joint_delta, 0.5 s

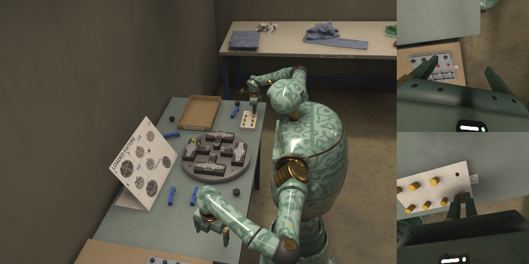R joints 67 98 -83 86 -107 79 -34, 313 -641 867, -2 0 -100, -1 -100 0, 13. L joints 132 94 -107 121 -133 133 -131, 341 450 1045, 0 0 -100, -94 34 0, 110. Torso joints 302. Base. Camera 106 1190 2126, 25 -76 -61, -97 -24 -9

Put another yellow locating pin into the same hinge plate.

R517492630607394678558487
